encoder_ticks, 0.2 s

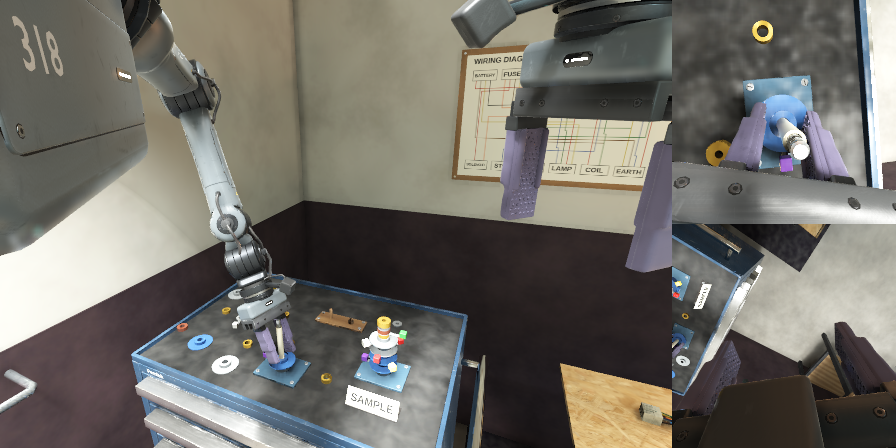R joints 147 6 -138 122 -30 31 -162, 387 -64 455, 0 0 -100, 0 -100 0, 94. L joints 45 78 -123 103 4 -2 -140, 216 382 47, 23 -37 -90, -85 -53 0, 35. Torso joints 769. Base. Camera 149 -244 542, 28 90 -33, 95 -31 -3
3720,2112,473,3435,1710,2406,207,94,2563,2935,652,3218,2089,2031,461,35,769,0,0,2048

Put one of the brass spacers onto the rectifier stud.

3720,2112,473,3435,1710,2406,207,94,2575,2959,657,3245,2071,2027,454,35,769,0,0,2048
